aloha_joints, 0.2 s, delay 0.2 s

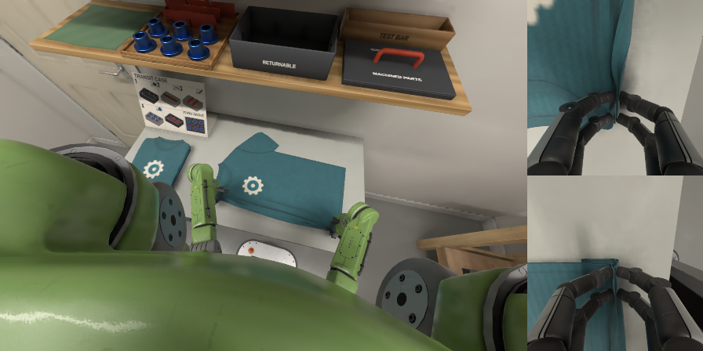R joints 17 -39 44 80 146 105 -50, 311 -270 24, -2 0 -100, -100 0 2, 1, tips 18 -10 145, 18 8 144, -18 8 144, -18 -8 145. L joints 29 -29 33 85 34 -109 6, 313 329 24, -2 0 -100, -100 0 2, 2, tips 18 10 145, 18 -8 144, -18 -10 145, -18 9 145. Torso joints 845. Base. Camera 91 17 870, 43 12 -90, 27 -96 0
[0.504, -0.505, 0.577, 1.476, 0.601, -1.902, 0.103, 0.01, 0.018, 0.010, 0.145, 0.018, -0.008, 0.144, -0.018, -0.010, 0.145, -0.018, 0.009, 0.145, 0.293, -0.683, 0.776, 1.397, 2.557, 1.826, -0.867, 0.01, 0.018, -0.010, 0.145, 0.018, 0.008, 0.144, -0.018, 0.008, 0.144, -0.018, -0.008, 0.145, 0.845, 0.000, 0.000, 0.000]

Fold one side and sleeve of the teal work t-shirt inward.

[0.505, -0.510, 0.587, 1.470, 0.605, -1.940, 0.120, 0.21, 0.018, 0.021, 0.147, 0.018, -0.022, 0.147, -0.018, -0.021, 0.147, -0.018, 0.021, 0.147, 0.299, -0.688, 0.789, 1.386, 2.532, 1.869, -0.893, 0.21, 0.018, -0.021, 0.147, 0.018, 0.022, 0.147, -0.018, 0.021, 0.147, -0.018, -0.021, 0.147, 0.845, 0.000, 0.000, 0.000]
